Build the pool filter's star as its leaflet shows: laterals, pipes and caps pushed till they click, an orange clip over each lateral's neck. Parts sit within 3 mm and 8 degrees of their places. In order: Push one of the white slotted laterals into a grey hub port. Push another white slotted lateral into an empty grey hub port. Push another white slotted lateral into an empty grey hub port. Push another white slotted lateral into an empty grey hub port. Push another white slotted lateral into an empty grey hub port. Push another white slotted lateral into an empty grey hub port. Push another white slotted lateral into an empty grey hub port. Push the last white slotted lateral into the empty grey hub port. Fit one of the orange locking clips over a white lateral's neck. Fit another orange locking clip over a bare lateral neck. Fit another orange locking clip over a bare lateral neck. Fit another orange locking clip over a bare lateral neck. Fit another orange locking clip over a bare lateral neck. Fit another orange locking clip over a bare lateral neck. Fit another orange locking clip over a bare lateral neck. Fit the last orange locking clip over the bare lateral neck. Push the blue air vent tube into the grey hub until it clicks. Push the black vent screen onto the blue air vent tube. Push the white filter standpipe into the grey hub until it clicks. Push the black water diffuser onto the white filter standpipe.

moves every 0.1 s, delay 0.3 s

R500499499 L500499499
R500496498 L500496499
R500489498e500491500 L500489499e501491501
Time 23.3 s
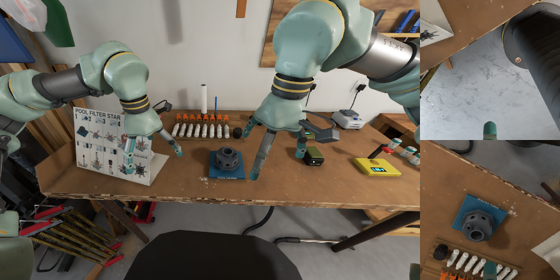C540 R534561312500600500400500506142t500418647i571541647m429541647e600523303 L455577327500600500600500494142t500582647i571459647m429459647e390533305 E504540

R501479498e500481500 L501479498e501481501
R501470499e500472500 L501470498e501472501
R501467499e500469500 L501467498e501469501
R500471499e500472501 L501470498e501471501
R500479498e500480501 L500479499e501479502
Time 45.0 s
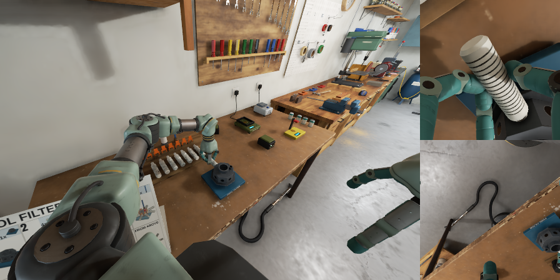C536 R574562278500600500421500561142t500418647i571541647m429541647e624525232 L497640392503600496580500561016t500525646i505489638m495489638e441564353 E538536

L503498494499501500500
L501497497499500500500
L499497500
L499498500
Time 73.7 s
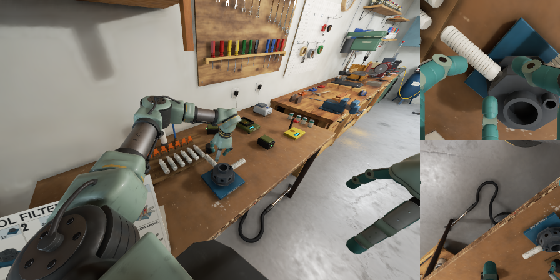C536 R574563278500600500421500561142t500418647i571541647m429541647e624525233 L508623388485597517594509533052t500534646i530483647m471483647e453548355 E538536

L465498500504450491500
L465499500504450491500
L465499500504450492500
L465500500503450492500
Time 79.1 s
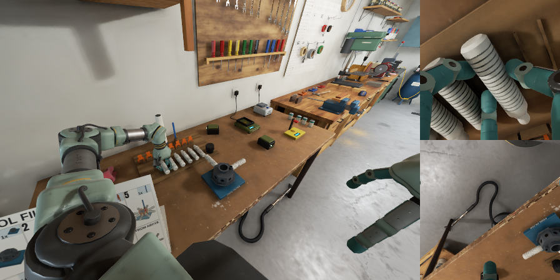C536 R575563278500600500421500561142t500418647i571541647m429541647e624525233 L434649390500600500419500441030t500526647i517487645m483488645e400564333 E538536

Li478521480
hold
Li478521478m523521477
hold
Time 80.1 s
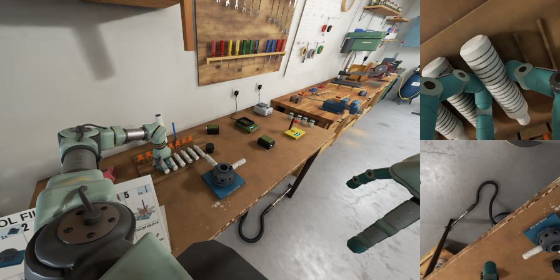C536 R575563278500600500421500561142t500418647i571541647m429541647e624525233 L435648390500600500419500441017t500525646i505489639m495489640e400564333 E538536

L529479477501529499500
L527486479502538499500
L524490480502544499500
L523492481502548499500
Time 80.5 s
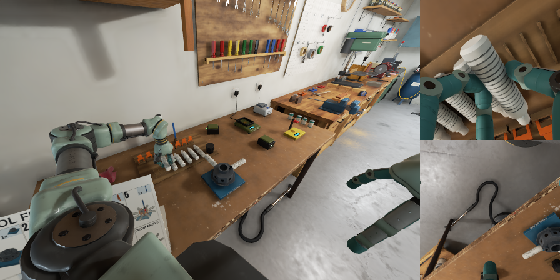C536 R575563278500600500421500561142t500418647i571541647m429541647e624525233 L441638386501600501413501451017t500525646i505489639m495489640e398561332 E538536

L522493481502549499500
L522494481503550499500
L522494481503550500500e502497503
L522495481504550500500
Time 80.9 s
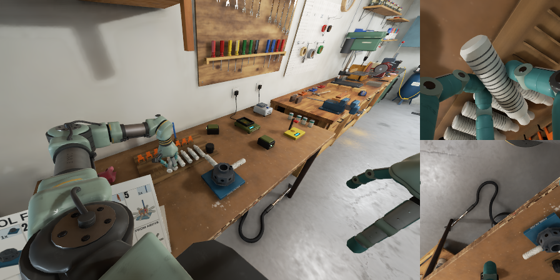C536 R574563278500600500421500561142t500418647i571541647m429541647e624525233 L448635380502600502400502494017t500525646i505489639m495489640e397560331 E538536

L522495481504550500500
L522496481504550500500
L522496481504550500500
L522496481504549501500
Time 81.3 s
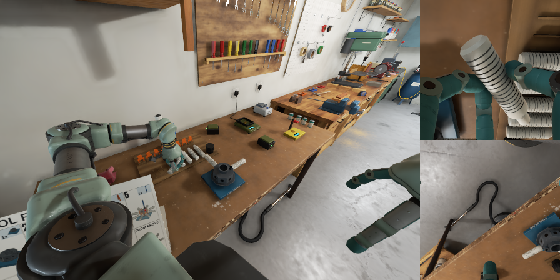C536 R574563278500600500421500561142t500418647i571541647m429541647e624525233 L455634375504600504410502544017t500525646i505489639m495489640e397560331 E538536

L523496481505549501500
L523497481505549501500
L523497482505550501500
L523497482505550502500
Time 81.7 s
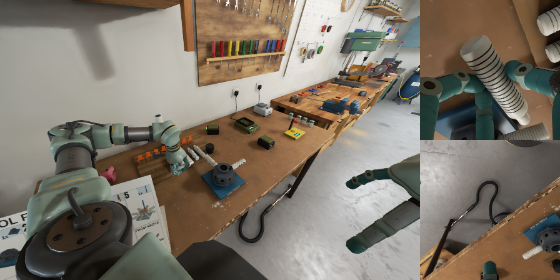C536 R574563278500600500421500561142t500418647i571541647m429541647e624525233 L461634370506600506444499583017t500525646i505489639m495489640e398560332 E538536

L522497482506550502500
L522497482506549502500e511501509
L523498482506549502500e512499510
L523498482506549502500
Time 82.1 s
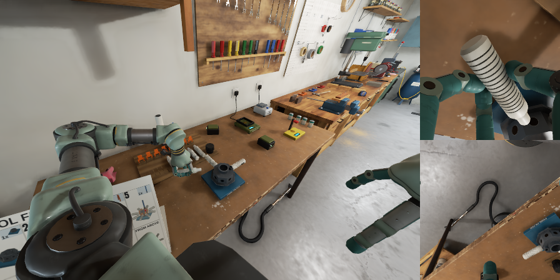C536 R574563278500600500421500561142t500418647i571541647m429541647e624525233 L468633365508599507492493599017t500525646i505489639m495489640e400561333 E538536

L523498483507549502500
L523498483507549503500
L523498483507547503500
L517498488505535502500
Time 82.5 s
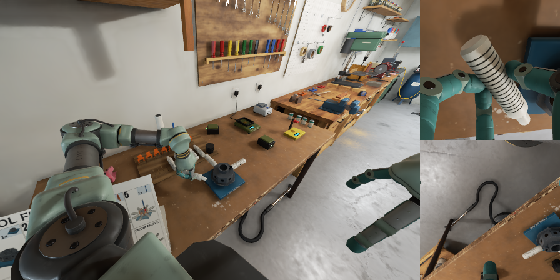C536 R574563278500600500421500561142t500418647i571541647m429541647e624525233 L475633361510599509542488590017t500525646i505489639m495489640e403560336 E538536

L510498491503521501500
hold
hold
L500498498500501500500
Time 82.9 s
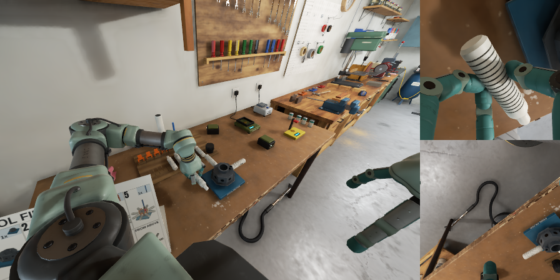C536 R574563278500600500421500561142t500418647i571541647m429541647e624525233 L481632356511599511577484562017t500525646i505489639m495489640e406560339 E538536

hold
hold
hold
L507499495503514501500
L514499490505528502500
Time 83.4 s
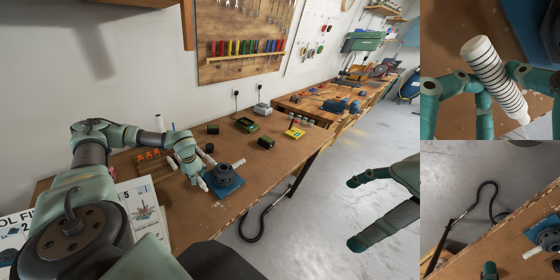C536 R574563278500600500421500561142t500418647i571541647m429541647e624525233 L482632356512599511580484558017t500525646i505489639m495489640e407561339 E538536

L521499486507541503500
L524499485508547504500
L525499485508549505500
L524499485509549505500e525497514
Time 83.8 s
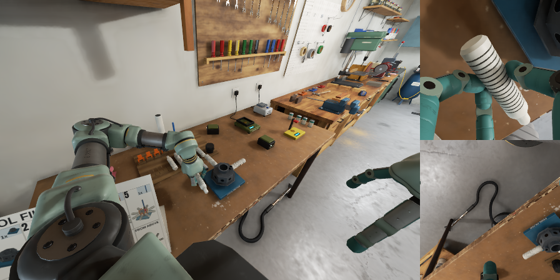C536 R574563278500600500421500561142t500418647i571541647m429541647e624525233 L484633355512599511588484545017t500525646i505489639m495489640e408561339 E538536

L524499485509549505500
L524499485509549504500
L525499485509549505500
L525499486509548505500
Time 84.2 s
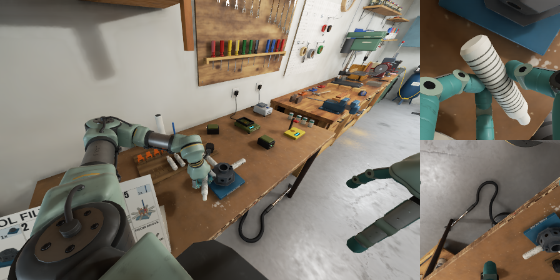C536 R574563278500600500421500561142t500418647i571541647m429541647e624525233 L491633351514598513599487495017t500525646i505489639m495489640e413561343 E538536

L526499486510548505500
L526499487510548506500
L526500487510548506500
L526500488510549506500
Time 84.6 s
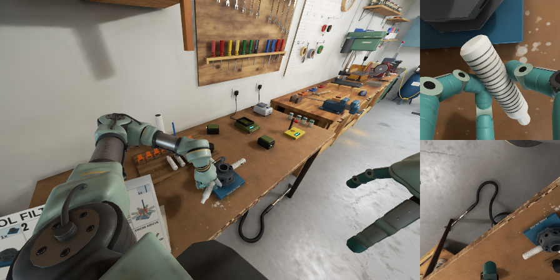C536 R574563278500600500421500561142t500418647i571541647m429541647e624525233 L499633347516598515585494447017t500525646i505489639m495489640e421560347 E538536

L526500488510548506500
L526500489511548506500e534489510
L526500490511548507500
L526501491512548507500
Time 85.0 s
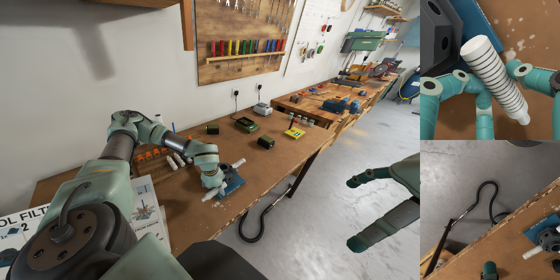C536 R574563278500600500421500561142t500418647i571541647m429541647e624525233 L507633344518597516548506413017t500525646i505489639m495489640e429558350 E538536

L527501492512548507500
L527501492512548507500
L527501494512548508500
L527501494512547508500
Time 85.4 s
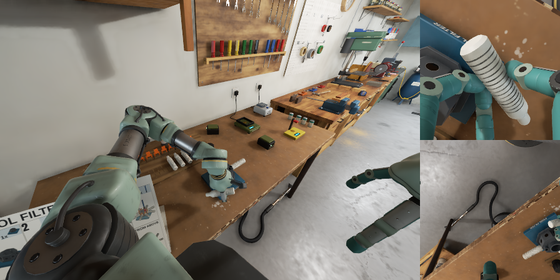C536 R574563278500600500421500561142t500418647i571541647m429541647e624525233 L514634341519596518500519402017t500525646i505489639m495489640e439555353 E538536

L530502496512544508500
L533503497511540507500
L539505501509532505500
L541507506506524504500
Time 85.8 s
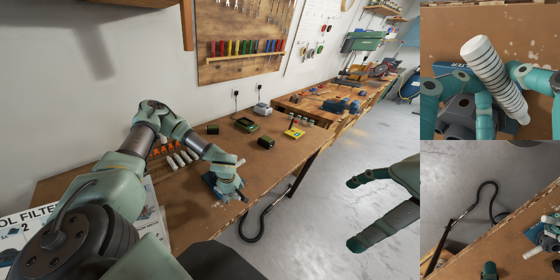C536 R574563278500600500421500561142t500418647i571541647m429541647e624525233 L523635340521596520452528417017t500525646i505489639m495489640e450552355 E538536

L531509511
L517509514
L505506511
hold
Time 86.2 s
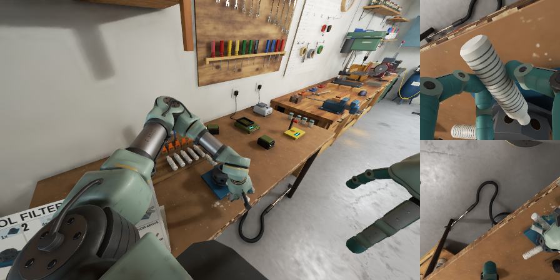C536 R574563278500600500421500561142t500418647i571541647m429541647e624525233 L534637341523595521426531440017t500525646i505489639m495489640e463549355 E538536

hold
hold
hold
hold
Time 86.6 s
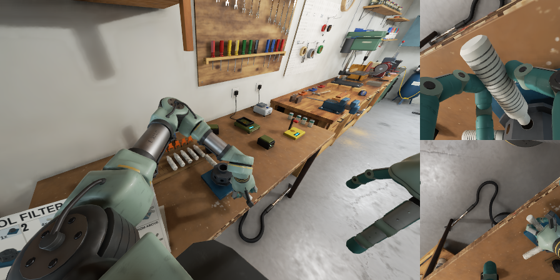C536 R574563278500600500421500561142t500418647i571541647m429541647e624525233 L537639344523595521424531443017t500525646i505489639m495489640e466550355 E538536

L499499501
L497499503501501500500
L496499504
L495498505
L495498505
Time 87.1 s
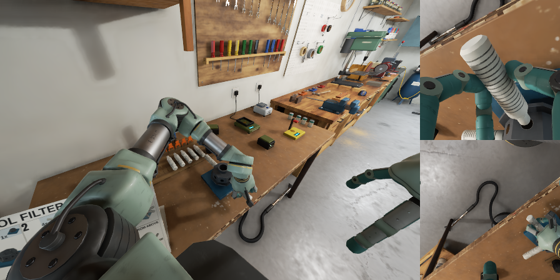C536 R574563278500600500421500561142t500418647i571541647m429541647e624525233 L537639344523595521424531443017t500525646i505489639m495489640e466550355 E538536

L495498506
L495499506
L495499506
L495499506
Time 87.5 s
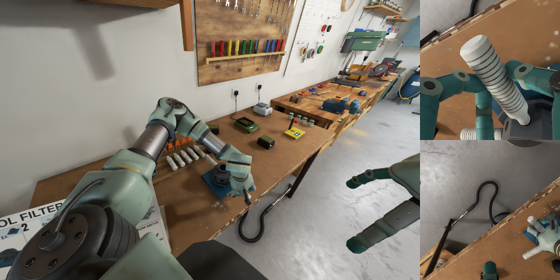C536 R574563278500600500421500561142t500418647i571541647m429541647e624525233 L536639346523595521423531444017t500525646i505489639m495489640e464550355 E538536

L495498506
L494498506
L495498505
L495499505
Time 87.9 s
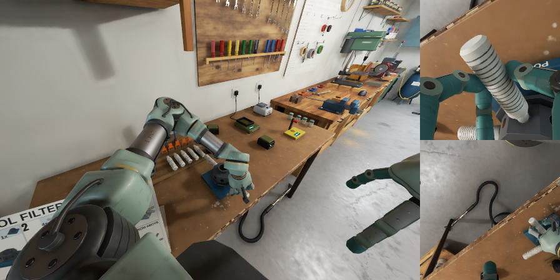C536 R574563278500600500421500561142t500418647i571541647m429541647e624525233 L534639348523595521423531444017t500525646i505489639m495489640e462550355 E538536

L496499504
L496499504
hold
L499499499500500500500
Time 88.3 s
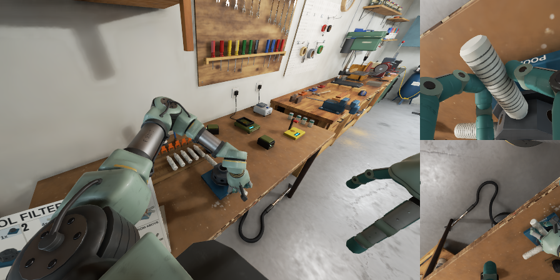C536 R574563278500600500421500561142t500418647i571541647m429541647e624525233 L533639350523595521423531444017t500525646i505489639m495489640e460549355 E538536

hold
hold
hold
hold
